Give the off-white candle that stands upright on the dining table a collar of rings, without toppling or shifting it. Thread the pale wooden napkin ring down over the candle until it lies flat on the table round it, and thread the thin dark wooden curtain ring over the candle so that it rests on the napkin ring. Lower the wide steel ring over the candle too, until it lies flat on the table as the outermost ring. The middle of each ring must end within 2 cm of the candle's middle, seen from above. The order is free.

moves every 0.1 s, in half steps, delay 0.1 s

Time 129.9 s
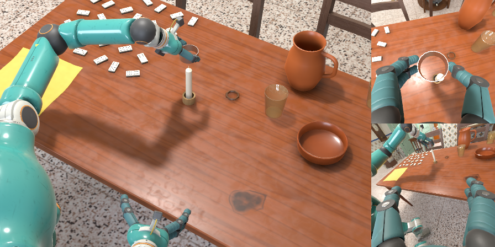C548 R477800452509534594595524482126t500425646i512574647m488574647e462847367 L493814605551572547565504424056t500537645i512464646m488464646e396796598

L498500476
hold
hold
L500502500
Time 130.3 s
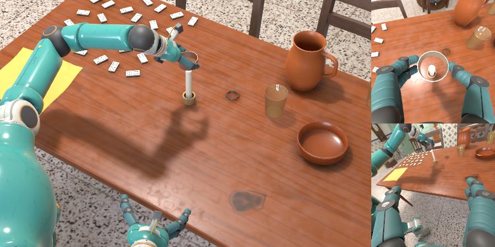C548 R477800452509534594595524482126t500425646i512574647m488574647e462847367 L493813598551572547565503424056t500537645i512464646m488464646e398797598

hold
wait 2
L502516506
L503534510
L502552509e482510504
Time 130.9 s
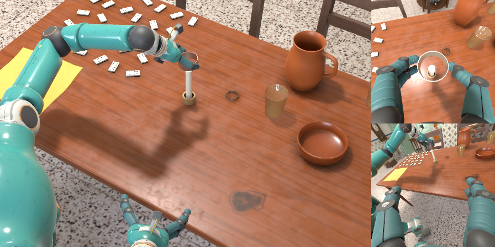C548 R477800452509534594595524482126t500425646i512574647m488574647e462847367 L493815599551572547565503424056t500537645i512464646m488464646e398797598

L500564503e484512502
L498570501
L500568500
L500572500
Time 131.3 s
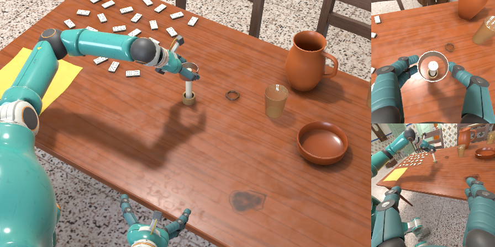C548 R477800452509534594595524482126t500425646i512574647m488574647e462847367 L493827600551572547565503424056t500537645i512464646m488464646e395800598

L500572500
L500570500
L500568500e498526497
L500558500
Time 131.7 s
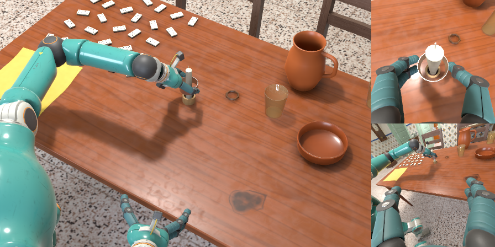C548 R477800452509534594595524482126t500425646i512574647m488574647e462847367 L493843600551572547564503424056t500537645i512464646m488464646e393808598

L497546500
L497534500
L500524500e499526496
hold
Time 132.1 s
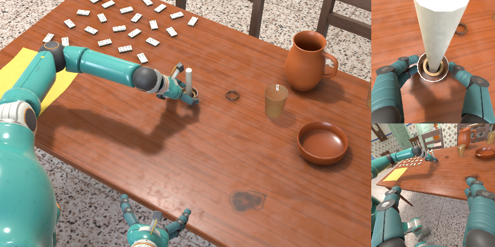C548 R477800452509534594595524482126t500425646i512574647m488574647e462847367 L493853600552572547564503424056t500537645i512464646m488464646e393812597

hold
L500500500
hold
hold
Lt500497500i500502500m500502500
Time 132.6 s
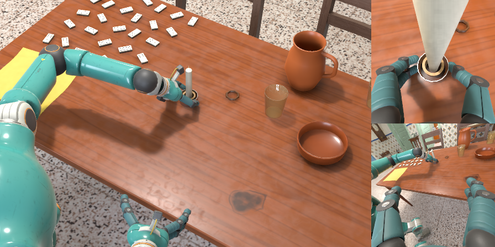C548 R477800452509534594595524482126t500425646i512574647m488574647e462847367 L493855600552572547564503424056t500537645i512464646m488464646e393814597

Lt500501500i500501500m500501500e500512497
Lt500501500i500498500m500498500
Lt500503500i500497500m500497500
Lt500503500i500495500m500496500
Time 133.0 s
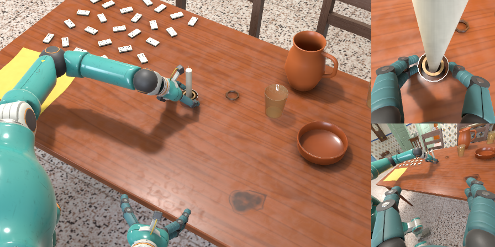C548 R477800452509534593595524482126t500425646i512574647m488574647e462847367 L493854600552572546564503424058t500538645i512463646m488463646e393816597

Lt500503500
hold
Li500499500
L493492495t500506500i500495500m500494500e499506498
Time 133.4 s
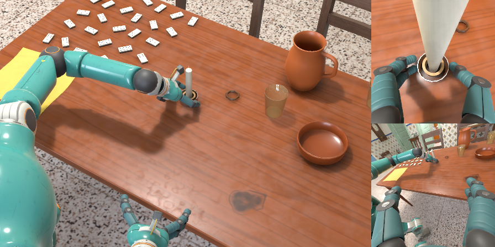C548 R477800452509534594595524482126t500425646i512574647m488574647e462847367 L493855600552572547564503424065t500541645i512459646m488460646e392816597

L484480487i500495500e493512498
L474468477e488518497
L465458469e488524494
L465458469e494526492
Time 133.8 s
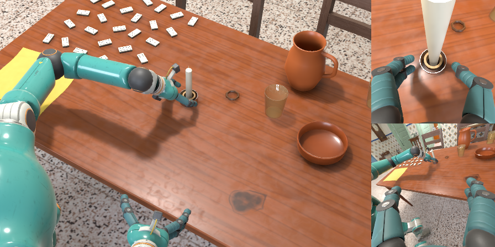C548 R477800452509534594595524482126t500425646i512574647m488574647e462847367 L489849596552572546564503423075t500547645i512455646m488455646e391818596

L472466474i500499500e498518494
L482480484e500506497
L492490493e500502500
hold
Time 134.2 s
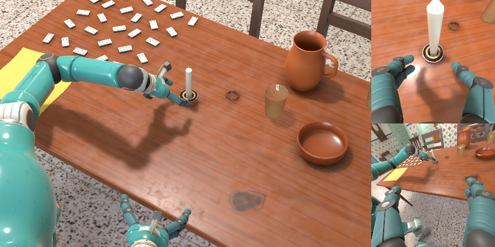C548 R477800452509534594595524482126t500425646i512574647m488574647e462847367 L484843591552572546564503423075t500547645i512454646m488454646e389822596

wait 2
Lt500502501i500498501m500498501
Lt500509502i500491502m500491502
Lt500518502i500486502m500482502
Lt500522500i500478500m500481501
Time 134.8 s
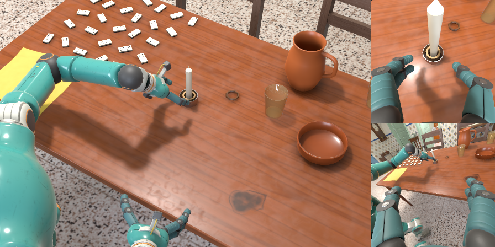C548 R477800452509534594595524482126t500425646i512574647m488574647e462847367 L484843591552572546564503424081t500550646i512451647m488451647e389822596

Lt500518499i500484500m500481499
Lt500510499i500486498m500488498
Lt500507498
Lt500503499
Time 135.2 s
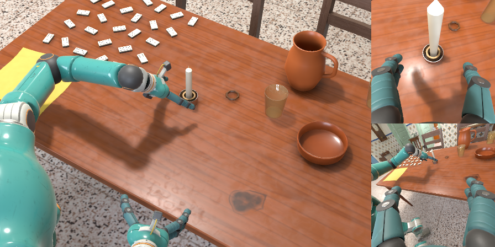C548 R477800452509534594595524482126t500425646i512574647m488574647e462847367 L484843592552572547564503424126t500573647i512430648m488428647e389822596

hold
L507494502t500492500i500508500m500508500
L522484505501504502500t500488500i500512500m500512500
L540472509501508504500t500489500m500511500
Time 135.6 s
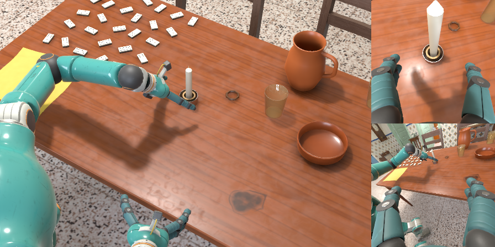C548 R477800452509534594595524482126t500425646i512574647m488574647e462847367 L485843592552572547564503424126t500574646i512428647m488428647e390822596

L557458514499510506500t500491499i500510499m500510499
L568448518498512504500t500493499i500510499m500511499
L576442519498514504500t500494500i500511500m500511500
L579442519499516506500t500494500i500512500m500512500
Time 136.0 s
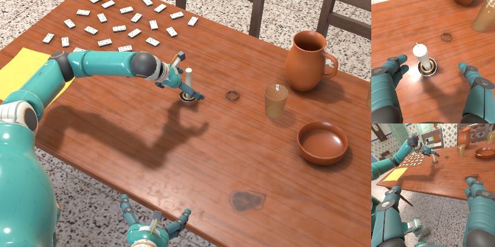C548 R477800452509534593595524482126t500425646i512574647m488574647e462847367 L496834595552574543559505419100t500560646i512443647m488443647e400818595

L579440519499516506500t500493500i500512497m500513496
L580444521501516504500t500492500i500512493m500512492
L582450519501516504500t500492500i500512487m500510489
L579470519501518507500t500491498i500505493m500504493
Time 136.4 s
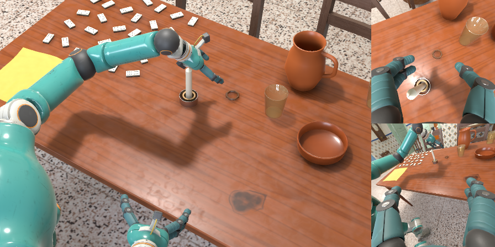C548 R477800452509534593595524482126t500425646i512574647m488574647e462847367 L513822599553577537549507413077t500552646i512458644m488459643e417812590

L571496518501520507500t500491495i500504494m500504494
L552530514501520507500t500491491i500501497
L534562511499518506500t500495494e513514487
L518582506499516506500t500496493m500500499e495526497
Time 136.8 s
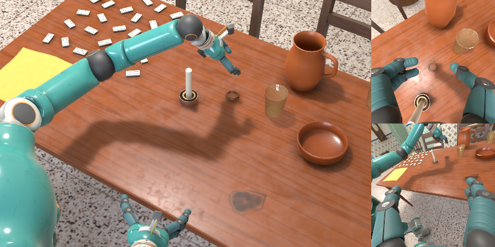C548 R477800452509534593595524482126t500425646i512574647m488574647e462847367 L527820602553580529536510407058t500541641i512466635m488466634e430808583

L505590503501514504500t500496494e488534502
L501590502501512504500t500497499i500502499m500501499e486536501
L500586500500512503500t500498502i500503499m500503499
L498572501498510504500t500500499i500500501m500499500
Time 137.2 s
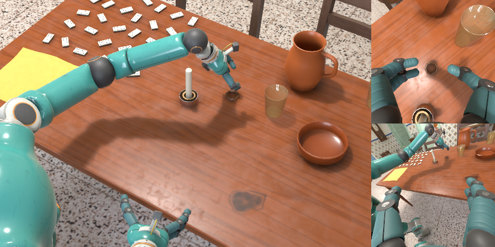C548 R477800452509534593595524482126t500425646i512574647m488574647e462847367 L530839603552582523525511404052t500535634i512466633m488466633e429814583

L498554501500506503500t500500497i500499501m500499501
L500532500501504502500
hold
hold
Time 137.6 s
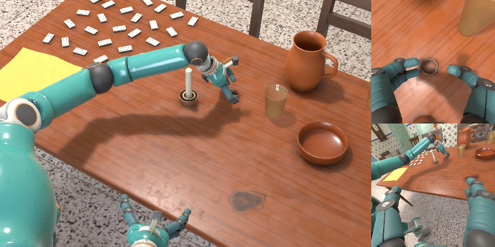C548 R477800453509534594595524482126t500425646i512574647m488574647e462847367 L530850603552583520520511403052t500535633i512467634m488466633e427819582

hold
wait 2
L500510510497494500500
L501522517497488500500
L502528516500490500500
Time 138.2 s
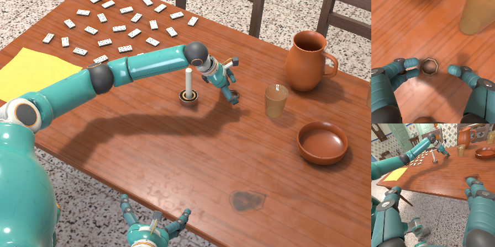C548 R477800452509534594595524482126t500425646i512574647m488574647e462847367 L530852604551583520521511403052t500535632i512466634m488466634e428819582

L502526509
L501524504500498500500
L501520502
hold
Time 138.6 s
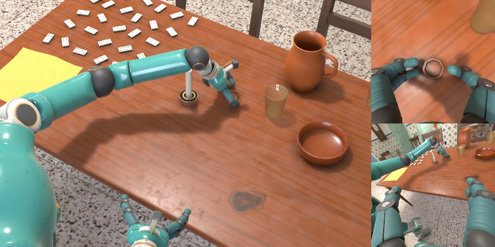C548 R477800452509534594595524482126t500425646i512574647m488574647e462847367 L530857606550583522525511404052t500535632i512466634m488466634e428821581

L500508500
Lt500496497i500504497m500504497
Lt500489497i500511497m500511497
Lt500498500i500501500m500502500
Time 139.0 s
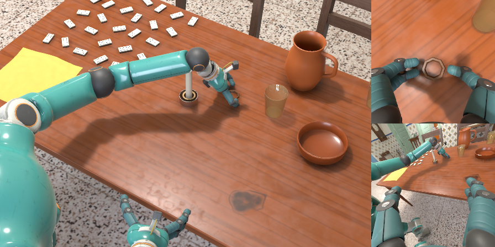C548 R477800452509534594595524482126t500425646i512574647m488574647e462847367 L530858607550583523526511404048t500533631i512468632m488467632e428822581

Lt500498499i500501498m500502499
Lt500494498i500504498m500506499
Li500506498
hold
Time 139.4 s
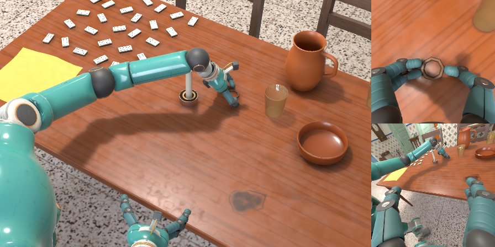C548 R477800452509534594595524482126t500425646i512574647m488574647e462847367 L530858607550583523526511404040t500529629i512472631m488471630e428822581

hold
hold
L500504500
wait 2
L500502500
L500500500
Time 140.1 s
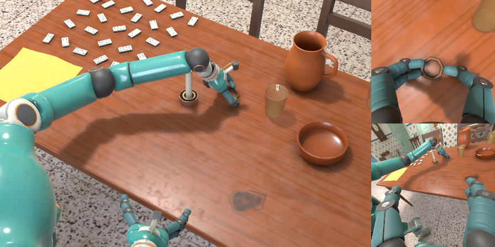C548 R477800452509534594595524482126t500425646i512574647m488574647e462847367 L530858606550583523526511404037t500527630i512477630m488470631e428822581

L500494500
L501488502
L501478502t500497499i500499500
L500466500
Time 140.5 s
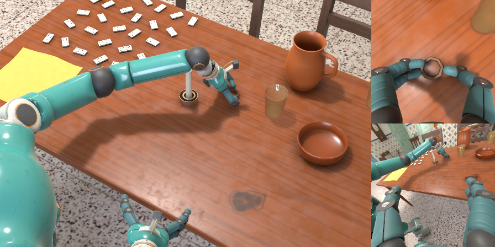C548 R477800453509534594595524482126t500425646i512574647m488574647e462847367 L530857607550584523526511404036t500527630i512477630m488470632e428821581

L500444500
L500424500502498499500
L500406500502494496500t500497499
L500400500502494496500
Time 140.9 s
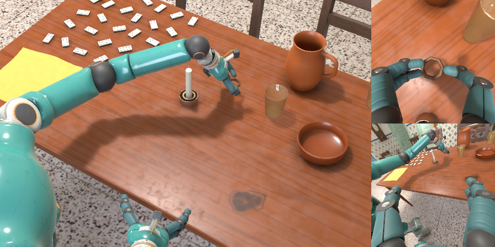C548 R477800452509534594595524482126t500425646i512574647m488574647e462847367 L530844607551583524527511404037t500527630i512476630m488471632e429817582

L496400498502494496500e508452507
L488404497502492496500
L467416493502492496500
L447434491502492496500
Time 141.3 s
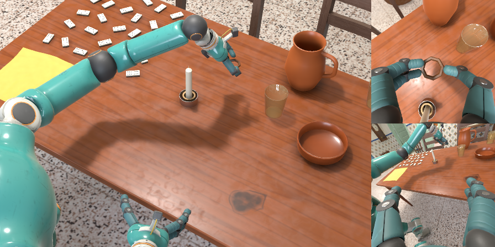C548 R477800452509534594595524482126t500425646i512574647m488574647e462847367 L528822606552581528533511406037t500528630i512476630m488471632e431808583

L433460490502492496500
L426480487502494496500
L423496487502496499500
L423504487502496499500i500501500e428498532
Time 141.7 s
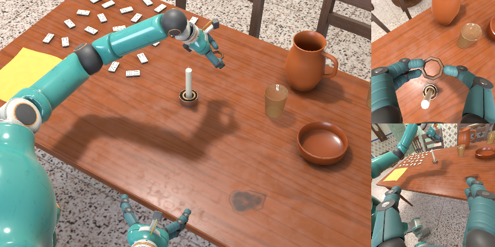C548 R477800452509534594595524482126t500425646i512574647m488574647e462847367 L514815604553578532538512408037t500528630i512476630m488471632e420807590

L426506487500496497500t500496498
L429506488499496498500m500507497
L443506489500496500500
L459504494
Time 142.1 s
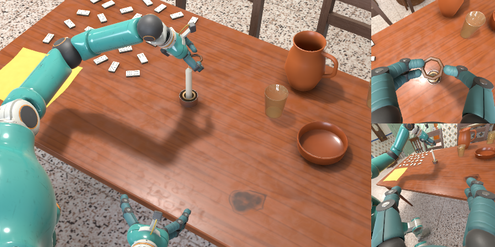C548 R477800452509534594595524482126t500425646i512574647m488574647e462847367 L498816601554577534541512409037t500528630i512477630m488471632e404806596

L479502496
Lt500497499i500499500m500506498
hold
hold
L500500500
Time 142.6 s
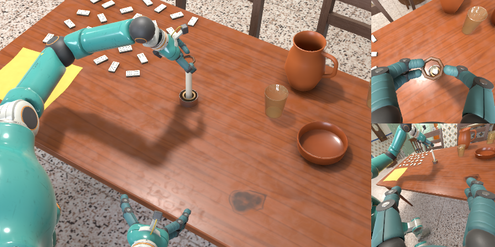C548 R477800453509534594595524482126t500425646i512574647m488574647e462847367 L494816600553577535541512410037t500528630i512476630m488471631e399806597

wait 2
L501516502
L501532502
L501548502
L500554500
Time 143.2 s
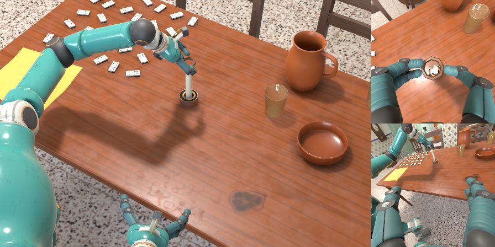C548 R477800452509534594595524482126t500425646i512574647m488574647e462847367 L494819600553577535541512410037t500528630i512476630m488471631e399808597

L500556500
L500556500e484520500
L500558500
L500558500
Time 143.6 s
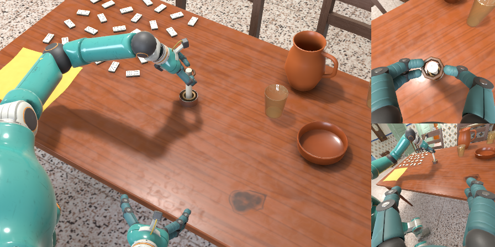C548 R477800452509534594595524482126t500425646i512574647m488574647e462847367 L495831600553577534541512410037t500528630i512476630m488471631e396813597

L500558500
L500556500500498500500
L499550498
L500540500
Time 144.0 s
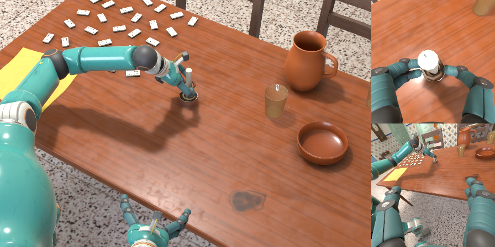C548 R477800452509534594595524482126t500425646i512574647m488574647e462847367 L495843600553577535541512410037t500528630i512476630m488471631e393819596

L500530500
L500524500
hold
L500504500
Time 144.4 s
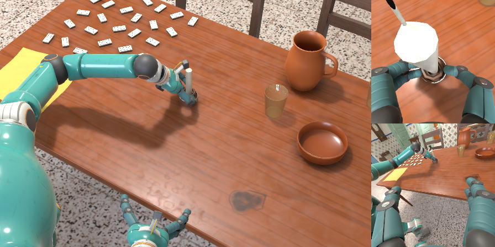C548 R477800452509534594595524482126t500425646i512574647m488574647e462847367 L495851600553577535541512410037t500528630i512476630m488471631e392822595

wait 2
Lt500498499m500503499
Lt500499500m500501500
L500498500t500502500i500498500m500498500
Lt500503500i500497500m500497500
Lt500505500i500494500m500495501
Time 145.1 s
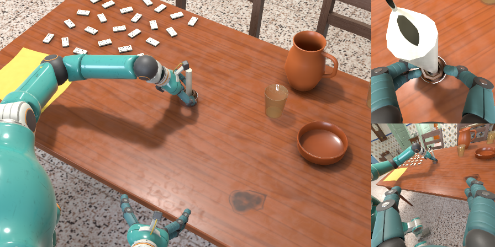C548 R477800452509534594595524482126t500425646i512574647m488574647e462847367 L495851600553577535541512410038t500528630i512475630m488471631e392823595

Li500494501m500498500
Lt500503499m500499499
hold
L496492498i500498500
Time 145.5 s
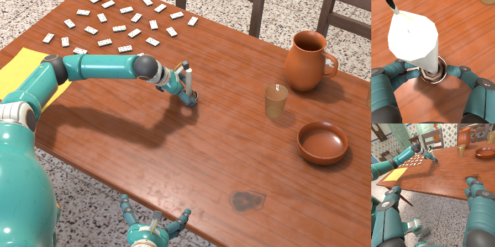C548 R477800452509534594595524482126t500425646i512574647m488574647e462847367 L495851600553577535541512410047t500533630i512469631m488468631e392822595

L491480495
L479468486e482476509
L463460476
L445456467
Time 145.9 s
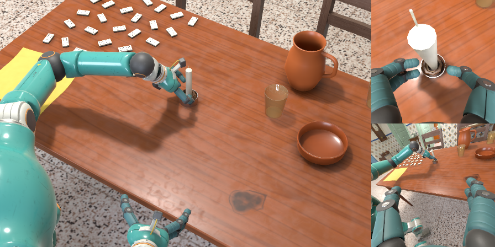C548 R477800453509534594595524482126t500425646i512574647m488574647e462847367 L491846598553577535541512410048t500533629i512468631m488468631e391820596

L438456460
L438458460
L439460462
L448466467
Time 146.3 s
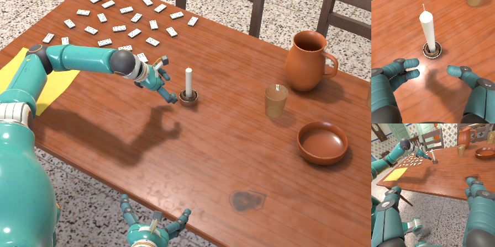C548 R477800452509534594595524482126t500425646i512574647m488574647e462847367 L478837590553577535541512410048t500533629i512468631m488468631e383815598

L464476477
L480486488
L491494495
hold
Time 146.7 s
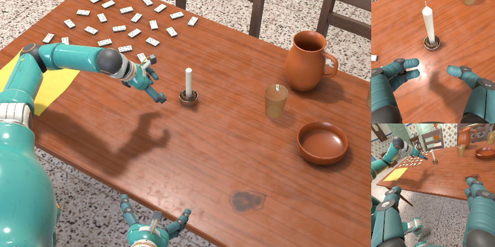C548 R477800452509534594595524482126t500425646i512574647m488574647e462847367 L472832585553577535541512410049t500533629i512468631m488468631e379814598

hold
hold
hold
hold
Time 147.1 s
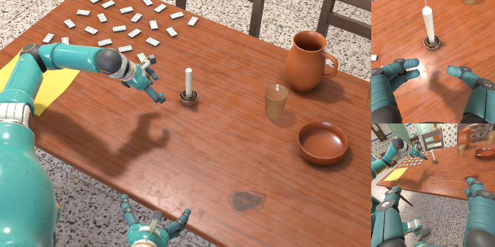C548 R477800452509534594595524482126t500425646i512574647m488574647e462847367 L471832585553577535541512410049t500533629i512468631m488468631e379814598

hold
hold
hold
hold
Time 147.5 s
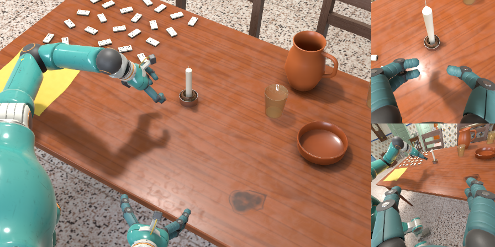C548 R477800452509534594595524482126t500425646i512574647m488574647e462847367 L471832585553577535541512410049t500533629i512468631m488468631e379814598

done
